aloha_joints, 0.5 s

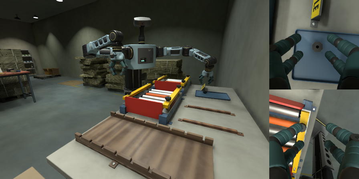R joints 81 100 -64 122 -79 103 -16, 332 -419 261, 0 0 -100, -78 -63 0, 39, tips 19 -28 131, 19 28 131, -19 28 131, -19 -28 131. L joints 94 41 -114 68 -94 97 57, 513 392 113, -27 42 -87, 85 52 -1, 44, tips 19 30 131, 19 -30 131, -19 -30 131, -19 30 131. Torso joints 810. Base. Camera 1033 -791 379, -78 55 -28, 58 81 -3
[1.647, 0.715, -1.992, 1.189, -1.646, 1.691, 1.002, 0.40, 0.019, 0.030, 0.131, 0.019, -0.030, 0.131, -0.019, -0.030, 0.131, -0.019, 0.030, 0.131, 1.419, 1.754, -1.123, 2.133, -1.386, 1.802, -0.276, 0.35, 0.019, -0.028, 0.131, 0.019, 0.028, 0.131, -0.019, 0.028, 0.131, -0.019, -0.028, 0.131, 0.810, 0.000, 0.000, 0.000]

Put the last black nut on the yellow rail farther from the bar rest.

[1.525, 0.664, -1.998, 1.027, -1.649, 1.599, 1.006, 0.40, 0.019, 0.030, 0.131, 0.019, -0.031, 0.131, -0.019, -0.030, 0.131, -0.019, 0.030, 0.131, 1.419, 1.754, -1.123, 2.134, -1.386, 1.803, -0.275, 0.35, 0.019, -0.028, 0.131, 0.019, 0.028, 0.131, -0.019, 0.028, 0.131, -0.019, -0.028, 0.131, 0.810, 0.000, 0.000, 0.000]
